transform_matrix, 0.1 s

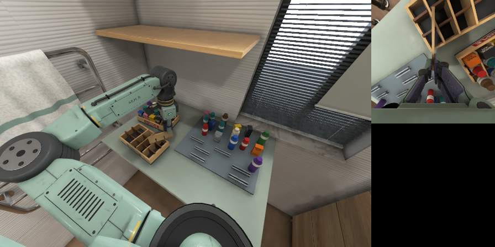R 604 206 122, -5 1 -100, 77 64 -3, 4. Base. Camera 235 22 546, 70 19 -69, 26 -96 0
matrix: -0.635 0.771 -0.045 0.604 0.772 0.636 0.010 0.206 0.036 -0.029 -0.999 0.122; gripper: 0.004
base: 0.000 0.000 0.000

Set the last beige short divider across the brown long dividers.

matrix: -0.742 0.669 -0.052 0.613 0.669 0.743 0.019 0.258 0.052 -0.020 -0.998 0.122; gripper: 0.000
